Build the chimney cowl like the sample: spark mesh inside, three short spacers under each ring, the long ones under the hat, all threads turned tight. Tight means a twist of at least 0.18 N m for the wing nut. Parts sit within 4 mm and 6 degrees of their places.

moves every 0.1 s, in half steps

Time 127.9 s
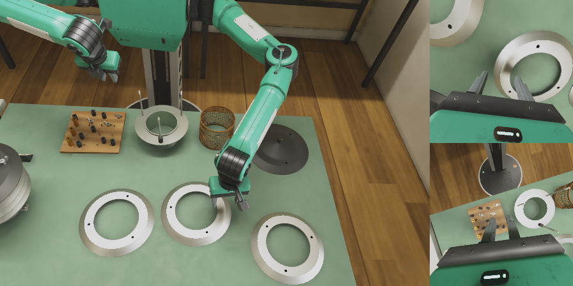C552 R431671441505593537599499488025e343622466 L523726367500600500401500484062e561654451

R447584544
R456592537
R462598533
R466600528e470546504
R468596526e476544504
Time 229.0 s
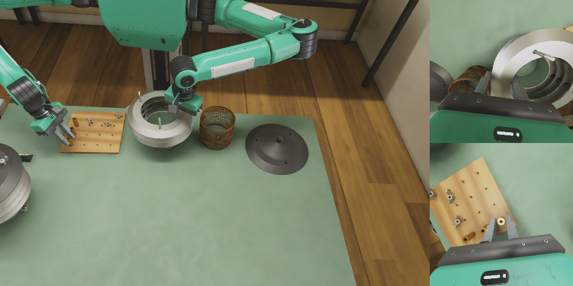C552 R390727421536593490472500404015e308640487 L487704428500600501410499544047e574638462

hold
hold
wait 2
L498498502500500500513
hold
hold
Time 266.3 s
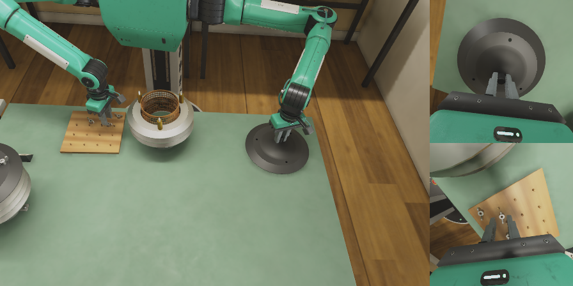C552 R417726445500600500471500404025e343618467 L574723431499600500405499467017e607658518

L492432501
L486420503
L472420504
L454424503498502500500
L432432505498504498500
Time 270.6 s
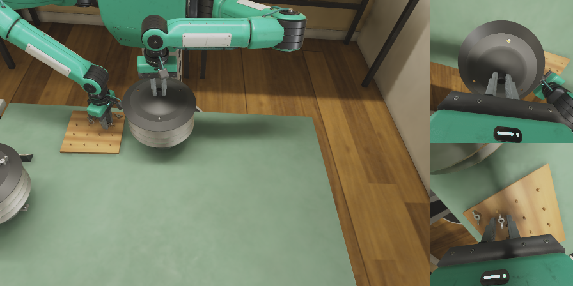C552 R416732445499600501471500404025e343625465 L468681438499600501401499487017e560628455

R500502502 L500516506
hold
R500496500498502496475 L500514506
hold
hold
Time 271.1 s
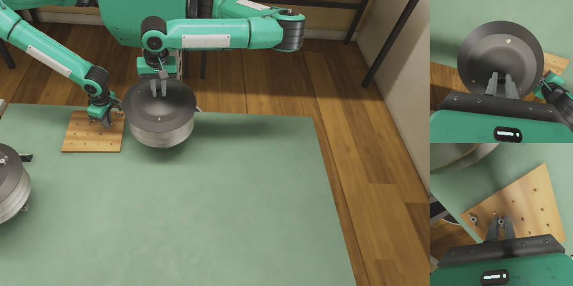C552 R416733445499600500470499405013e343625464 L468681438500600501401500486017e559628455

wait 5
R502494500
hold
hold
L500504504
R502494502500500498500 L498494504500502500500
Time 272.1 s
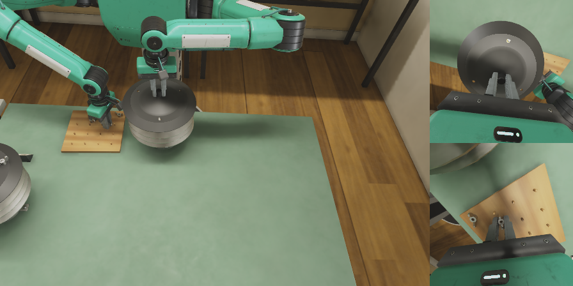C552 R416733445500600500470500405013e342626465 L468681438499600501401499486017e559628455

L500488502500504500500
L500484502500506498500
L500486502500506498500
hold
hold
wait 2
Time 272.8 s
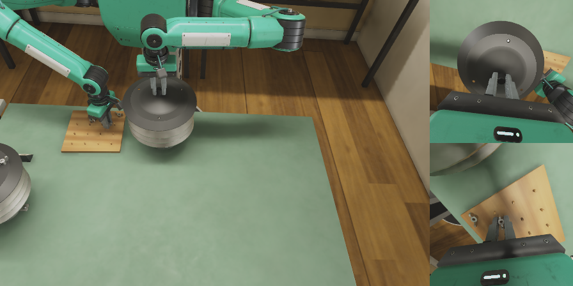C552 R417733445500600500470500405013e342625465 L468679437500600501400500490017e559628455

hold
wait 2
L498500504496500500500
L498502504492498501500
L498502504492498501500
L500504506492500501500
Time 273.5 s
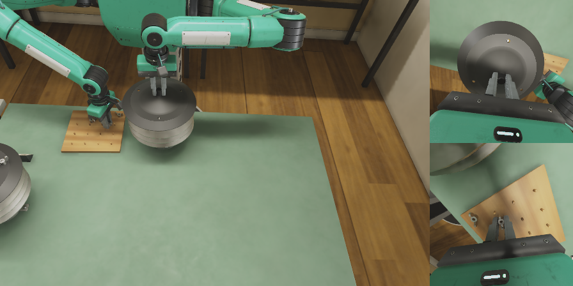C552 R417733445500600500470500405013e342625465 L468681438499600497401499489017e560628455

L500506504494500498500e496496500
L500508504e496496498
L498510504498500498500
L500510504
L500508504
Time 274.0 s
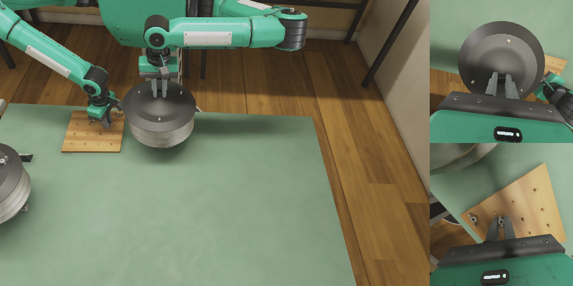C552 R416733445499600500470500405013e342626465 L468683438498600493401497489017e561628456

L498504502
hold
hold
R502494500498510498500
R502494500498520498500
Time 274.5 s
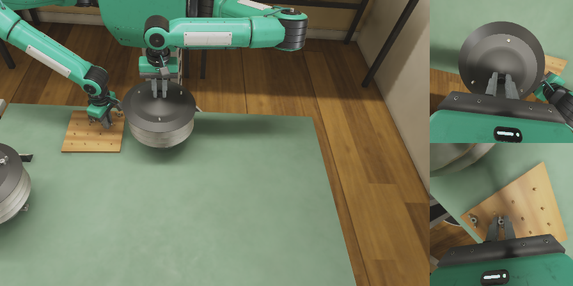C552 R416733445500600500465499406013e342626465 L468683438498600493401497489018e561628456

R502494500500528498500
R500494500502534500500
R500494502500538500500 L498500504502502496500
R500496502500538500500
R500498502500536500500e506494500
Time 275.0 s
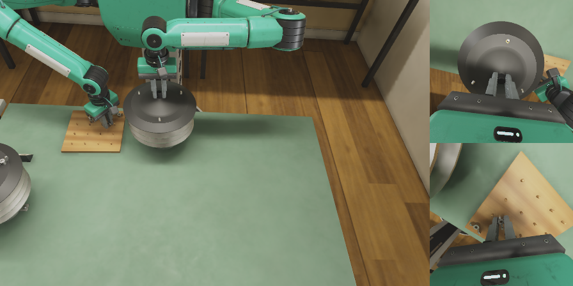C552 R417732445500600500437500423013e342625465 L468684438500600493401500490017e559627455

R498500502500536500500
R498498502500534500500
R498498502500530500500e496510498
R500498502500518500500
hold
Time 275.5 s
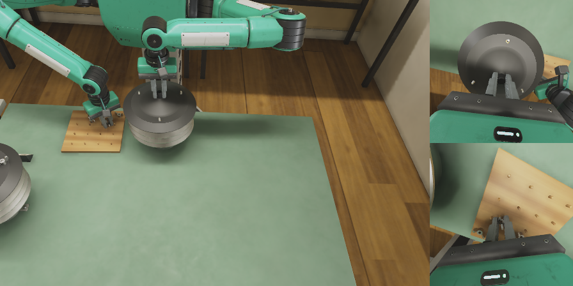C552 R417732445500600500420500440013e342624465 L468684438500600493401500490017e560628455

hold
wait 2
R498500504
R498502504
hold
hold
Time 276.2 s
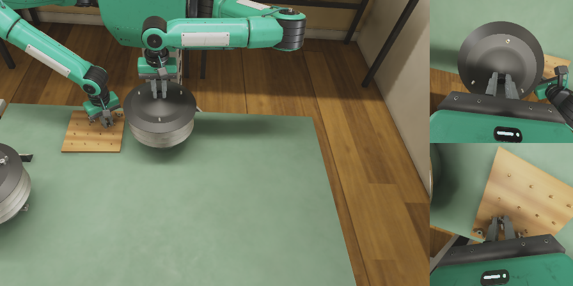C552 R417733445500600500420500440013e343625465 L468684438500600493401500490017e560628455

hold
L498500502500500500515
hold
hold
hold
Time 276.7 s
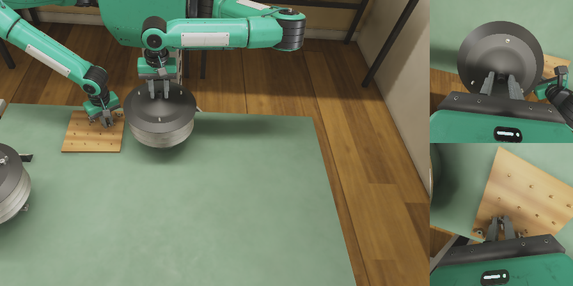C552 R417733445500600500420500440013e343625465 L468684438500600493401500490032e559628455

R500486502 L500486502
R500466502 L500466502
R502448500500498500500 L516454493500500500538
R506438498500490500500 L542456473
R516434493500468500500 L567472453502500500500
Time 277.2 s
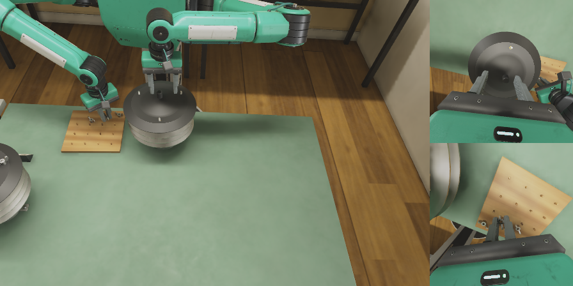C552 R418721445500600500424500435013e341620468 L474675434500600493401499490069e563626458

R525430486500436500500 L580490442e546518529
R533424482498412500500 L586502438502500500500e546520531
R537414479498402500500 L588504438502500500500e542524527
R539408479500400500500 L586504440502498500500e534524522
R541408479500398498500 L584504438502498500500e527520518
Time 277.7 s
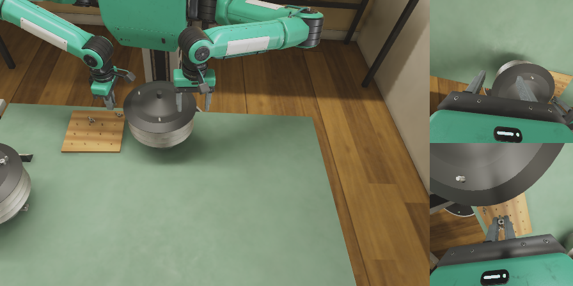C552 R428698439500600500499500400013e343616469 L498676416499600496401499489070e576632466

R541414477500396498500 L586504438502500498500
R537426479498400498500 L586502440502500498500
R541440477498406498500 L586504438
R550454472500418500500e548508477 L584504438502500498500
R550472472500432500500e554508476 L584502438502500498500
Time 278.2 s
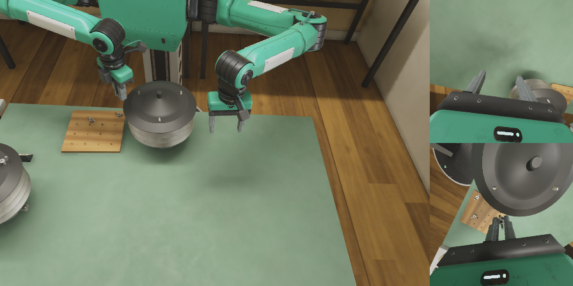C552 R440682432500600501575500434013e351617464 L521677398500600499401500489070e581637470

R542488477498448500500 L584502438502500500500
R542496477498450498500 L576502445e493502492
R552498470500438498500 L561502456500500498500
R566500463500422500500 L538498471
R579500456498408498500 L515498489
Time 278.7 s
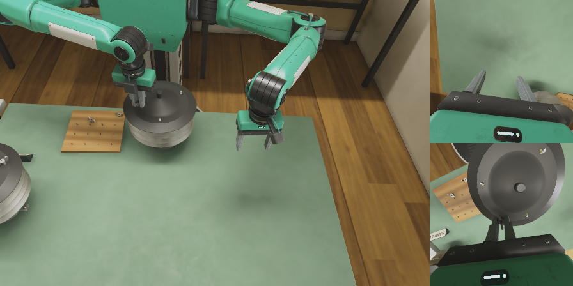C552 R456681423500600501600500491013e367623458 L538678386500600500401500489070e580638469

R579500458498408498500e589530478
R570498463498418498500
R552504472498438498500
R527516486498464498500
R510516493498482498500
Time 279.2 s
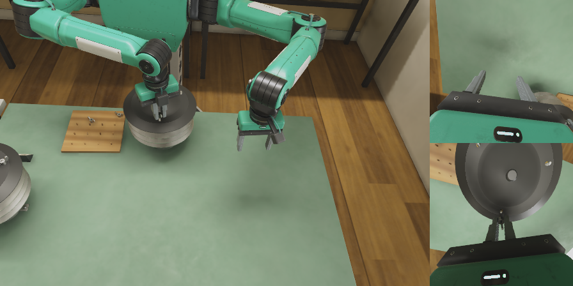C552 R471683415500600500588500547013e385629454 L539678386500600500401500489070e580637469

R502508500
hold
L500498502
hold
L498498502
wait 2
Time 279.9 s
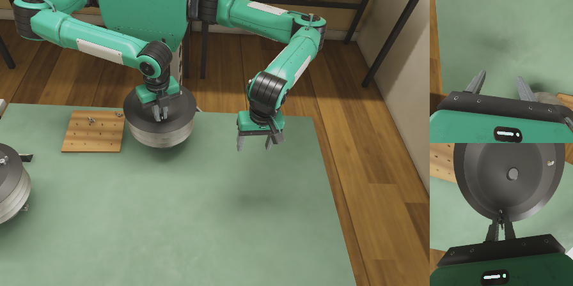C552 R471684415500600500588500548013e385630453 L539678386500600500401500489070e580637469

hold
hold
hold
hold
R496496502
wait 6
R495506512
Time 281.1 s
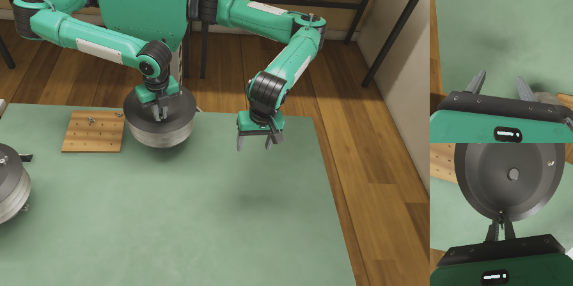C552 R471684415500600500588500548013e385630453 L538678386500600500401500489070e580637468

R491512521
R491512517
R495508508
R498510502
R500510502
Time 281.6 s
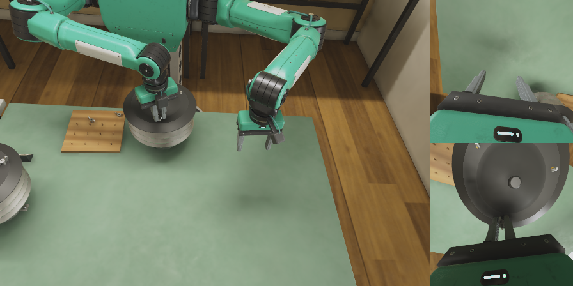C552 R470687417500600500588500548013e383632453 L538678386500600500401500489070e580637468

R498510502
R498508504
R498504504
R498500504
hold
hold
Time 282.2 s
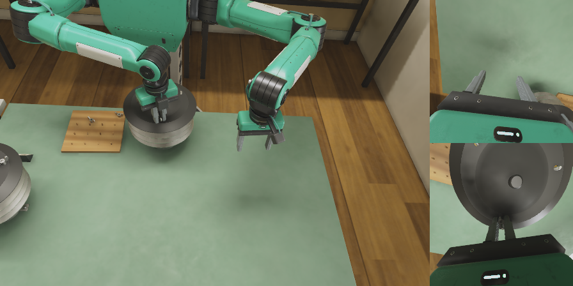C552 R470689417500600500588500548013e383632453 L538678386500600500401500489070e580637469

R498500504500548500500
R498500504502598502500e506484506
R498502504502616502500
R500502504502616502500
R500502506502616500500
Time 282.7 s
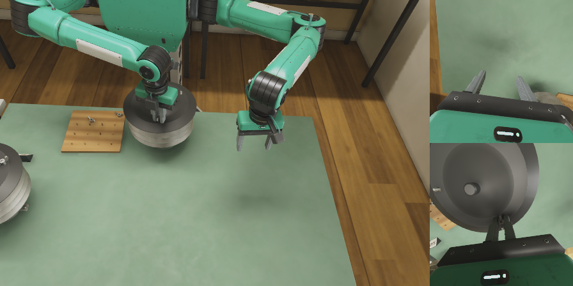C552 R470689417500600500592500460013e384628454 L538678386500600500401500489070e580637468

R500502506500616500500e511476507
R502502504502616502500
R502502504502616500500
R502502504500616500500
R502502504500616502500
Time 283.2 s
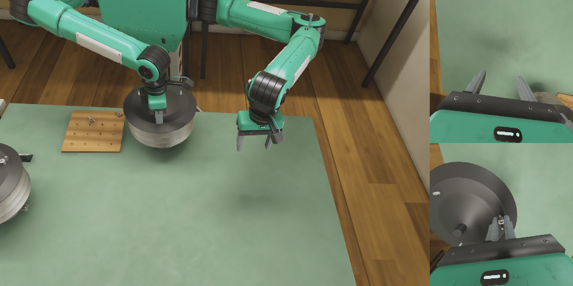C552 R470689417500600500506500400013e385621456 L538678386500600500401500489070e580638468

R502502504502616502500e519474511
R502502504502616500500
R502502504500618500500
R502502502502616502500
R502502502502616502500e525474516
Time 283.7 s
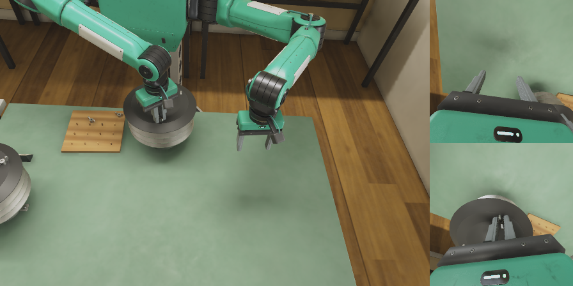C552 R470689418500600500413500450013e389613460 L538678386500600500401500489070e580637468

R502502502500616502500
R500502502500616500500
R500504502500616500500
R500504502500616502500
R498504502502616502500e523488510
